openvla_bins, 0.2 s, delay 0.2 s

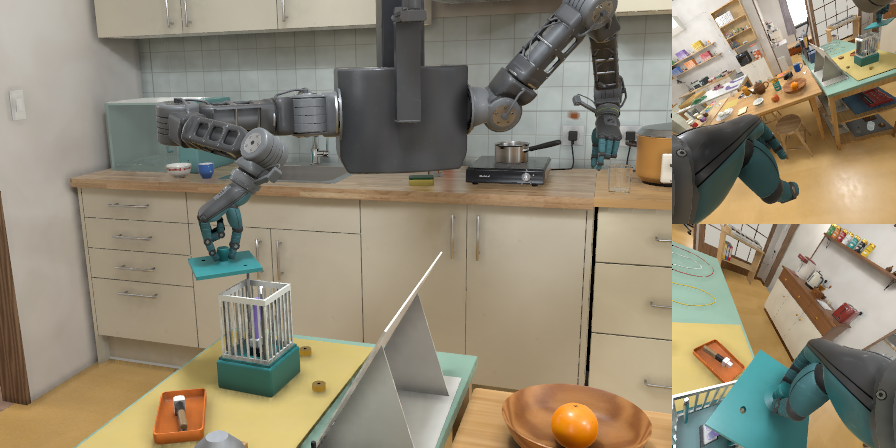R -227 59 1396, 5 97 24, -95 12 -30, 7, tips 15 30 125, 16 59 126, 7 44 63, -10 42 56. L 717 -165 1931, -14 96 24, 9 -23 97, 23, tips 15 -20 124, 15 -73 125, 7 -43 74, -10 -40 66. Base. Camera 644, -3 -97 -23

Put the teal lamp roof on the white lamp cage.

145 132 122 129 176 141 0 128 128 128 128 128 128 128 128 128 128 128 128 128 128 128 128 128 128 62 128 128 128 128 128 128 128 128 128 128 128 128 128 128 128
